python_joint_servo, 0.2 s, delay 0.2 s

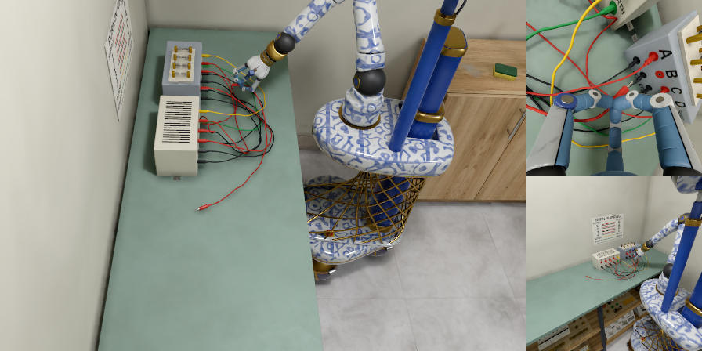R joints 69 26 63 134 70 -9 -36, 524 -60 116, 61 7 -79, 49 -82 30, 1, tips 0 -9 133, 6 3 130, -7 6 134. Torso joints 488. Base. Camera 428 1477 1397, -1 -65 -76, -100 -7 7
arm.servo_j([1.210, 0.451, 1.094, 2.333, 1.229, -0.157, -0.630])
arm.gripper.move(0.001)
arm.move_thumb(0.000, -0.009, 0.133)
arm.move_index(0.006, 0.003, 0.130)
arm.move_middle(-0.007, 0.006, 0.134)
torso.move(0.488)
base.move(0.000, 0.000, 0.000)

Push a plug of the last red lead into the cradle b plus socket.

arm.servo_j([1.207, 0.451, 1.094, 2.334, 1.230, -0.160, -0.629])
arm.gripper.move(0.000)
arm.move_thumb(0.000, -0.005, 0.130)
arm.move_index(0.004, 0.002, 0.128)
arm.move_middle(0.000, 0.000, 0.128)
base.move(0.004, -0.051, -0.001)
